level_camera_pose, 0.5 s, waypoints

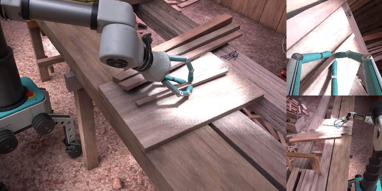R 158 463 627, 68 60 42, 71 -40 -58, 14, tips 0 -15 199, 8 4 197, -13 8 199. Camera 1203, 3 64 77, 100 -5 0
R539616407568560542571460442014t500500500i500500500m500500500

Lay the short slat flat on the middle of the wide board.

R539617407568560542571460442016t500498500i502501500m498501500
